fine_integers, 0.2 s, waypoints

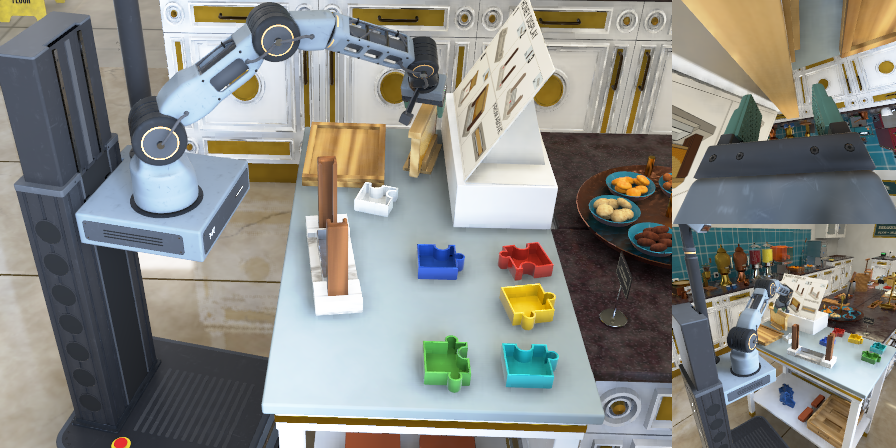R 563 385 1011, 2 51 -86, -100 5 1, 64. Base. Camera 794 -1372 1909, -20 79 -58, 97 25 0
56261,38490,101088,-18708,19715,5189,6351,0,0,0

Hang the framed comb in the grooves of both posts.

56314,39459,99378,-18668,19635,5148,4851,9,0,0
